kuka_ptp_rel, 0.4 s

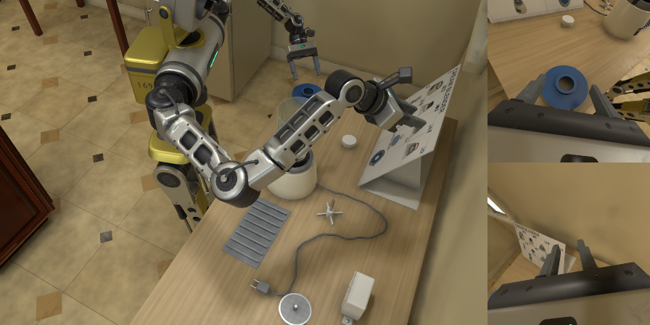R joints 89 45 -56 90 -113 67 21, 626 -197 444, 80 32 -51, 36 -93 0, 34. L joints 71 93 -105 99 -26 43 -102, 367 369 87, 38 -69 -61, -87 -49 1, 84. Torso joints 481. Base. Camera 400 -886 1047, -15 62 -77, 98 21 -1

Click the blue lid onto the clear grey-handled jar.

L: PTP_REL {A1 -1.67, A2 -3.25, A3 -1.45, A4 -1.26, A5 2.93, A6 -2.99, A7 -3.26}
